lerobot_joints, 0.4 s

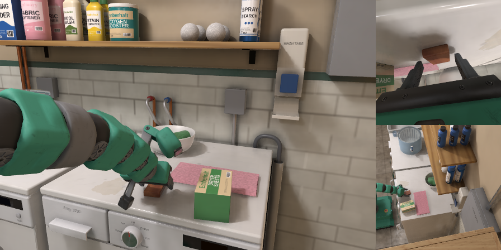R joints 27 -1 20 29 -17 10 -35, 514 -202 24, 73 9 -68, -13 99 -1, 70. Torso joints 11. Camera -92 -495 374, 91 31 -27, 33 -95 2
{"j1.pos": 26.6, "j2.pos": -0.5, "j3.pos": 20.1, "j4.pos": 28.9, "j5.pos": -16.7, "j6.pos": 9.6, "j7.pos": -35.2, "grip.pos": 64, "t1.pos": 10.7}

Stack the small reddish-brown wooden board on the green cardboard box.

{"j1.pos": 26.9, "j2.pos": -0.5, "j3.pos": 20.1, "j4.pos": 29.1, "j5.pos": -16.8, "j6.pos": 9.4, "j7.pos": -35.2, "grip.pos": 56, "t1.pos": 10.7}
